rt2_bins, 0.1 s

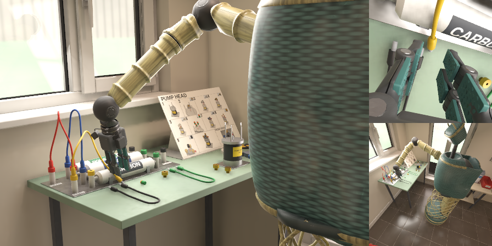R 781 -199 854, 4 -29 -96, -22 -94 27, 32. Base. Camera -200 1024 1316, 49 -85 -19, -87 -50 -2

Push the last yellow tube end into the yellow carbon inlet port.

0 130 127 124 127 142 131 183 128 128 128
